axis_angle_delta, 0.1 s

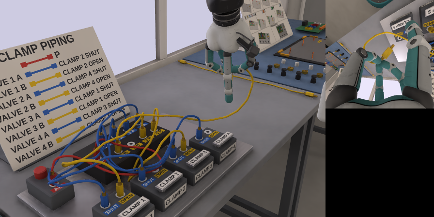R 418 74 229, 5 -36 -93, 99 15 0, 1, tips 0 -7 134, 89 -29 145, 4 7 133, -7 7 134, -89 -29 145. Base. Camera -2 843 558, 57 -69 -45, -77 -64 -1

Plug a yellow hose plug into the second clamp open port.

position: 1.2 2.4 4.1; rotation: -0.03 -0.02 1.00 12.5; gripper: 0.0; thumb: 0.0 1.2 -1.1; index: 0.0 0.0 0.0; middle: -0.6 -0.9 -0.9; ring: 0.9 -1.0 -1.0; little: 0.0 0.0 0.0
base: 0.0 0.0 0.0
